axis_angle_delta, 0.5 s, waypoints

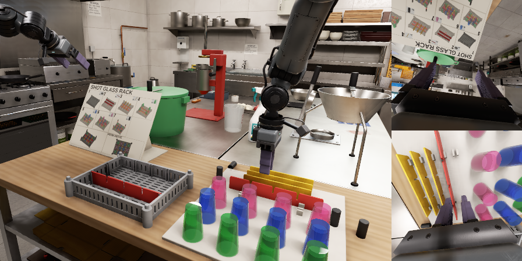R 329 -476 971, 1 0 -100, -100 9 -1, 24. L 423 309 1216, 77 0 -64, 0 100 0, 94. Base. Camera -406 -550 1307, 88 36 -31, 38 -92 3

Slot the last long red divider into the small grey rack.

right position: 1.7 -4.8 0.0; rotation: 0.05 0.99 -0.15 0.2
left position: 0.0 0.0 0.0; rotation: 0.35 -0.07 0.93 0.2
base: 0.0 0.0 0.0
